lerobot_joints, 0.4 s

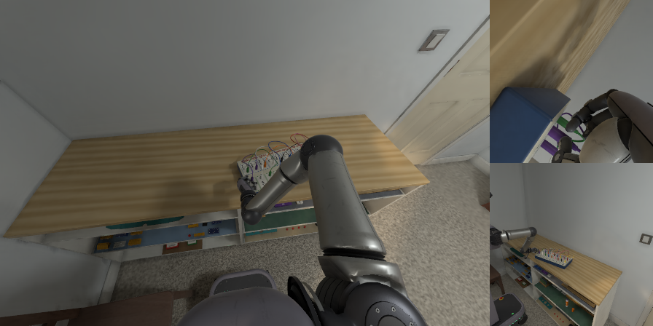R joints 97 15 29 114 2 86 -110, 502 -93 62, 70 -61 -38, 65 76 -3, 3, tips 14 27 90, 15 48 92, 6 38 53, -8 36 47. Torso joints 790. Base. Head -8 52. Camera 127 -12 676, 61 -8 -79, -14 -99 0
{"j1.pos": 96.9, "j2.pos": 15.0, "j3.pos": 29.5, "j4.pos": 114.2, "j5.pos": 1.9, "j6.pos": 86.0, "j7.pos": -109.7, "grip.pos": 4, "thumb_x.pos": 13.6, "thumb_y.pos": 27.2, "thumb_z.pos": 90.1, "index_x.pos": 15.2, "index_y.pos": 48.2, "index_z.pos": 92.1, "middle_x.pos": 5.6, "middle_y.pos": 37.6, "middle_z.pos": 52.8, "ring_x.pos": -8.1, "ring_y.pos": 35.8, "ring_z.pos": 46.7, "t1.pos": 790.2, "forward.pos": 0.0, "left.pos": 0.0, "turn_left.pos": 0.0, "pan.pos": -8.0, "tilt.pos": 52.1}

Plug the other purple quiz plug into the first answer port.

{"j1.pos": 116.0, "j2.pos": 17.1, "j3.pos": 38.0, "j4.pos": 131.3, "j5.pos": 22.0, "j6.pos": 66.5, "j7.pos": -124.2, "grip.pos": 17, "thumb_x.pos": 13.6, "thumb_y.pos": 20.9, "thumb_z.pos": 90.2, "index_x.pos": 14.2, "index_y.pos": 57.2, "index_z.pos": 91.1, "middle_x.pos": 5.6, "middle_y.pos": 36.6, "middle_z.pos": 58.8, "ring_x.pos": -8.1, "ring_y.pos": 34.8, "ring_z.pos": 50.7, "t1.pos": 787.5, "forward.pos": 0.1, "left.pos": 0.0, "turn_left.pos": 0.0, "pan.pos": -8.0, "tilt.pos": 52.1}
